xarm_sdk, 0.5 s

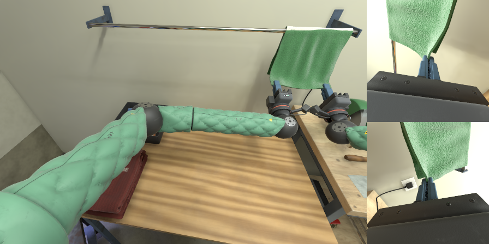R 766 -597 1172, 94 -14 32, -31 5 95, 3. L 794 -403 1174, 94 -13 32, 32 -4 -95, 3. Base. Head 0 41. Camera 148 -10 1531, 75 1 -66, 0 -100 -1
right.set_servo_cartesian([766.2, -596.8, 1172.1, 71.5, 0.4, 81.4])
right.set_gripper_position(23)
left.set_servo_cartesian([793.6, -403.2, 1173.7, -71.1, 0.1, -98.2])
left.set_gripper_position(23)
base.move(0.0, 0.0, 0.0)
head.move(0.1, 41.0)

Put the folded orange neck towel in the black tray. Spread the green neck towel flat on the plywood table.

right.set_servo_cartesian([694.9, -580.1, 1234.3, 91.2, 0.3, 81.8])
right.set_gripper_position(2)
left.set_servo_cartesian([722.9, -387.0, 1234.8, -91.0, -0.2, -98.2])
left.set_gripper_position(20)
head.move(0.3, 41.1)
